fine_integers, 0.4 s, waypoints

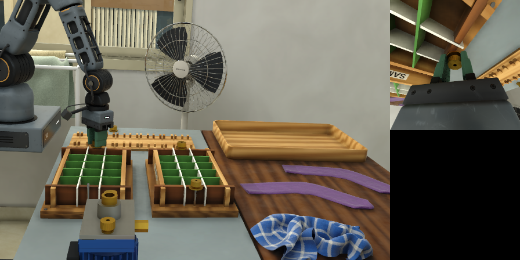R 348 -106 90, 0 0 -100, -68 73 0, 26. Base. Camera 534 -1605 563, 8 96 -27, 100 -6 7
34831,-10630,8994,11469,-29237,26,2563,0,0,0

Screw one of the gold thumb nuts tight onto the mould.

34828,-10627,9085,-237,-31439,42,3564,4,0,-1
